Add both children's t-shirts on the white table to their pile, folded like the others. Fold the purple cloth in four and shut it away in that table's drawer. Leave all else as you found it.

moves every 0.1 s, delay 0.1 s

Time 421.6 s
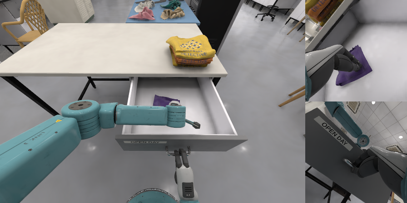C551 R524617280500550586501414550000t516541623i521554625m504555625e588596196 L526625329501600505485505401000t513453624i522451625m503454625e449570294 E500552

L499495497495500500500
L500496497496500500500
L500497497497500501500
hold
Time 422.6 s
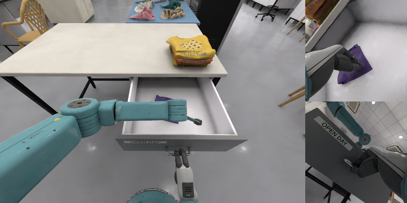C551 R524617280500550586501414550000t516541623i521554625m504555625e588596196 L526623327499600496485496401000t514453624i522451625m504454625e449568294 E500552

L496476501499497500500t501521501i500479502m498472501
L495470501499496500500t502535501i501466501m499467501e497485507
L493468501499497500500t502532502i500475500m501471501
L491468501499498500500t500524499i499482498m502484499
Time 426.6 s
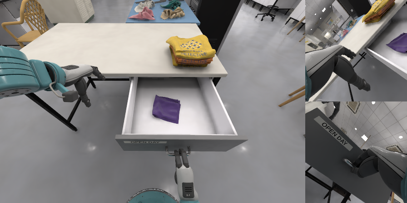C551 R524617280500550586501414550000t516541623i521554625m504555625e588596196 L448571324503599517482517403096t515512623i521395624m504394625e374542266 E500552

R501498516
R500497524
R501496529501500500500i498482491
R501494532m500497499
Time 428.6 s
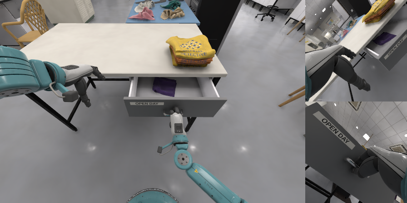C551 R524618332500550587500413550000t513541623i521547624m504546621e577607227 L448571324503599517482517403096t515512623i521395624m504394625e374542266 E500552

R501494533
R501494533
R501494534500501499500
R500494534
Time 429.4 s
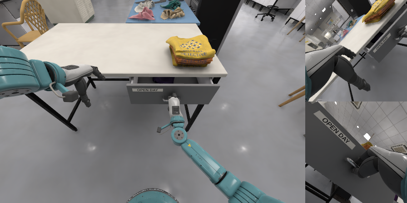C551 R524618354501550587499413550000t513541623i521546624m504546621e571607244 L448571324503599517482517403096t515512623i521395624m504394625e374542266 E500552

Rm501497499
hold
hold
hold
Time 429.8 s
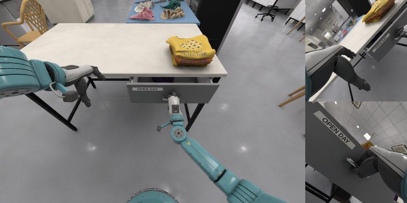C551 R524618355501550587500413550000t513541623i521546624m505546621e570607245 L448571324503599517482517403096t515512623i521395624m504394625e374542266 E500552

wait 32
R500494505
R500494506
R500494508
R500494509
R500494510
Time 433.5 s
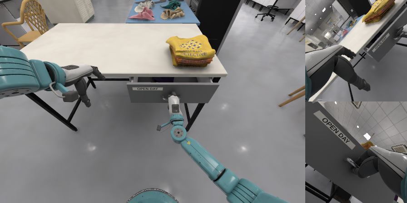C551 R524618355501550586500414550000t513541623i521546624m505546621e570607245 L448571324503599517482517403096t515512623i521395624m504394625e374542266 E500552

R500494510
R500494511
R500494511
R500494511
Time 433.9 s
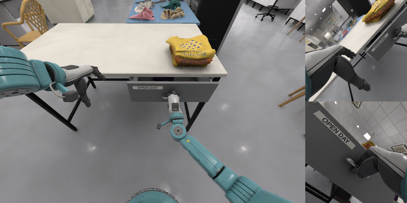C551 R524618358501550587500413550000t513541623i521546624m505546621e569606247 L448571324503599517482517403096t515512623i521395624m504394625e374542266 E500552

R500494511
R500494511
R500494511
R500494511
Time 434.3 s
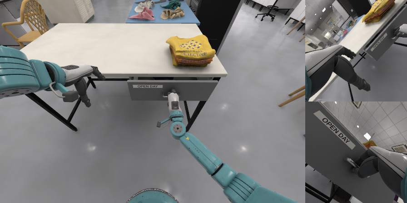C551 R524618360501550586500414550000t513541623i521546624m505546621e569606249 L448571324503599517482517403096t515512623i521395624m504394625e374542266 E500552

R500494511
R500494511
R500494511
R500494511
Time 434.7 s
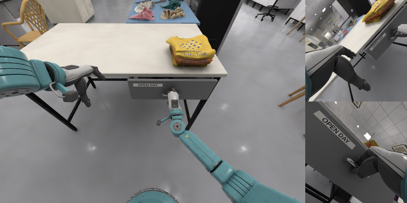C551 R524618362501550586500414550000t513541623i521546624m505546621e568605251 L448571324503599517482517403096t515512623i521395624m504394625e374542266 E500552

R500494510
R500494510
R500494511
R500494511
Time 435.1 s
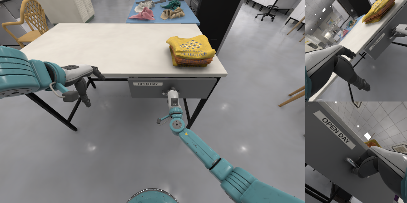C551 R524618365501550586500414550000t513541623i521546624m505546621e567605253 L448571324503599517482517403096t515512623i521395624m504394625e374542266 E500552

R500494511
R500494511
R500494511
R500494511
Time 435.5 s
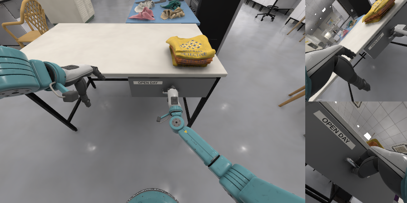C551 R524618367501550586500413550000t513541623i521546624m505546621e567604255 L448571324503599517482517403096t515512623i521395624m504394625e374542266 E500552

R500494511
R500494510
R500500500
hold
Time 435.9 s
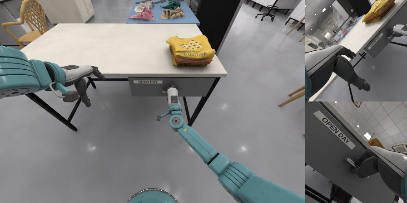C551 R524618369501550587500413550000t513541623i521546623m505546621e566604257 L448571324503599517482517403096t515512623i521395624m504394625e374542266 E500552

Ri498483490
Rt506530485i498482490m500496498
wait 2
Ri498481490
Rt506530484m500495497
Rt506528486i498483491m500497498
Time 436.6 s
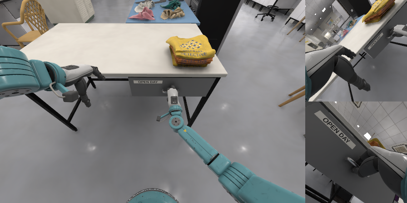C551 R524618368501550587500413550000t513543623i521547624m504547622e566604256 L448571324503599517482517403096t515512623i521395624m504394625e374542266 E500552

R500497501t504512494i500499498m500507501
R500496500t503489500i500517501m499519503
R500495499t502476502i501528502m500524503
R500496499t502473502i501521502m500524504
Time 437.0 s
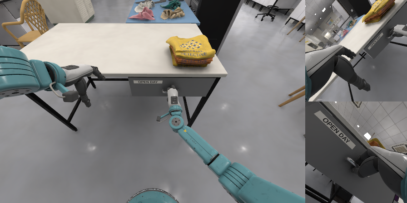C551 R524618368501550587500413550000t514542622i521550624m504551621e566604256 L448571324503599517482517403096t515512623i521395624m504394625e374542266 E500552

R501496501t500483501i500521501m500522503
R501495502t500495500i500519501m501521503
R501495502i499519501m501520503
R501495502i500517501m501519502
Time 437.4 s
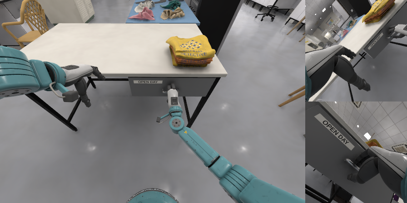C551 R524618366501550587500413550034t515518624i521567624m504568623e567604254 L448571324503599517482517403096t515512623i521395624m504394625e374542266 E500552

R501495503i500516501m500516502
R501495503m500515502
R501494502i500513501m500513503
R501494501m500511503
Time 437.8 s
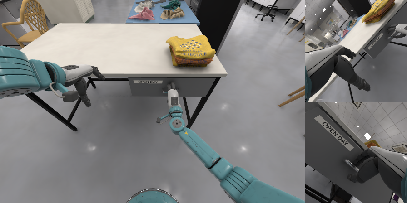C551 R524617365501550587500413550042t515519624i521575624m505577624e567605253 L448571324503599517482517403096t515512623i521395624m504394625e374542266 E500552

R501494499i500510501m499509503
R501494497i500508501m499507502
R501494495i500504501m499504502e505501497
R501493491i500500501m500500501e509500497
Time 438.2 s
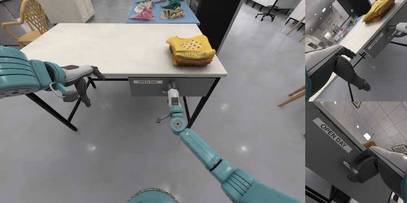C551 R524614363501550587500413550049t515519624i521583625m504583627e568605251 L448571324503599517482517403096t515512623i521395624m504394625e374542266 E500552

R500492487i500493500m500494499e512500495
R499492486i500491499m500491498
Ri500492499m500492498
Rm500495499
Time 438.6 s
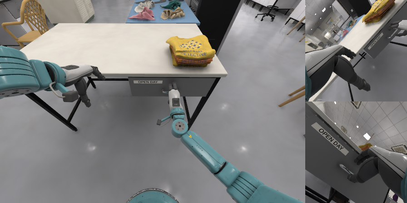C551 R524611359501550587500413550045t515519624i521579626m504580626e572605249 L448571324503599517482517403096t515512623i521395624m504394625e374542266 E500552

R500499500
hold
hold
hold
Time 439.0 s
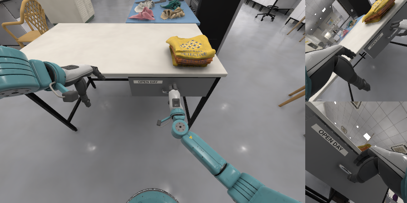C551 R524611358501550587500413550041t515519624i521575625m504575625e572605249 L448571324503599517482517403096t515512623i521395624m504394625e374542266 E500552

R501497491499499500500t500495500i500505500m500505500
R503492481498498500500t500489500i500511500m500511500
R507487470497498500500t500484500i500515500m500515500
R510484463496498500500t500482500i500517500m500517500
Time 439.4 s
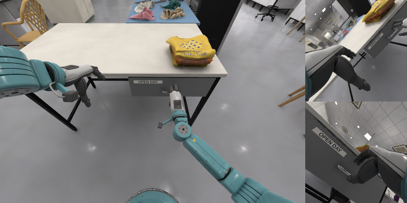C551 R525609353499552586499414552054t515513624i521582625m504582625e574606246 L448571324503599517482517403096t515512623i521395624m504394625e374542266 E500552

R514483460495497500500t500482500i500518500m500518500e530496472
R517482460495496500500t500484499m500516500e536491475
R520482461494496500500t500490498i500508499e539487478
R523483463494496500500i500504499
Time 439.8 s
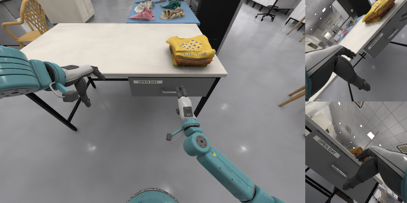C551 R531602336495558581496418558096t515491624i521603625m504603626e585605234 L448571324503599517482517403096t515512623i521395624m504394625e374542266 E500552

R526483466494496499500
R527484468494496499500
R524487475495497500500
R518491482496498500500
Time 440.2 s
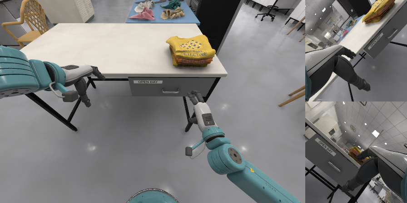C551 R541595321491565575492424565096t515488623i521605625m504606626e603596225 L448571324503599517482517403096t515512623i521395624m504394625e374542266 E500552

R510495491
hold
hold
hold
hold
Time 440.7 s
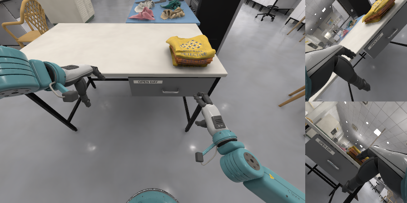C551 R545593318490567574491426566096t515488623i521605625m504606626e610590222 L448571324503599517482517403096t515512623i521395624m504394625e374542266 E500552

hold
hold
R499500500
hold
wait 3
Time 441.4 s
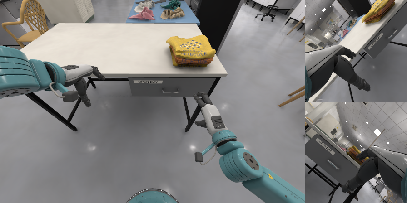C551 R545593318490567574491426566096t515488623i521605625m504606626e610590223 L448571324503599517482517403096t515512623i521395624m504394625e374542266 E500552

hold
hold
hold
hold
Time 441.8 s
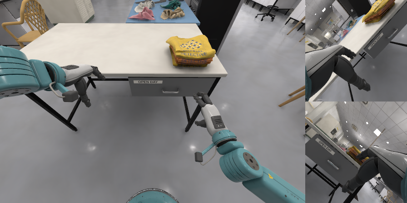C551 R545593318490567574491426566096t515488623i521605625m504606626e610590223 L448571324503599517482517403096t515512623i521395624m504394625e374542266 E500552

hold
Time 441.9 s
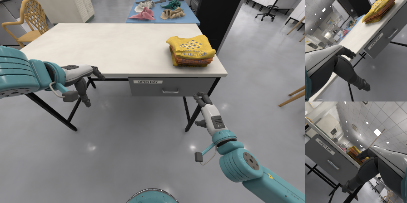C551 R545593318490567574491426566096t515488623i521605625m504606626e610590223 L448571324503599517482517403096t515512623i521395624m504394625e374542266 E500552

hold
hold
hold
hold
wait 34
done
